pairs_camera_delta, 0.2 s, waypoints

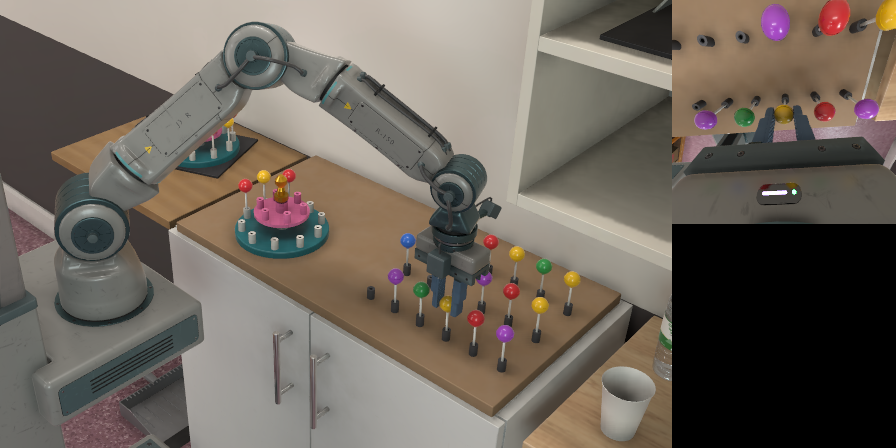R 180 128 1457, -1 84 53, 74 37 -57, 26. Base. Camera 976, 1 -85 -53

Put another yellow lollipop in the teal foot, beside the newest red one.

position x=+0 y=-1 z=-1 grip=-4 | base forward=+0 left=+0 turn_left=+0.0
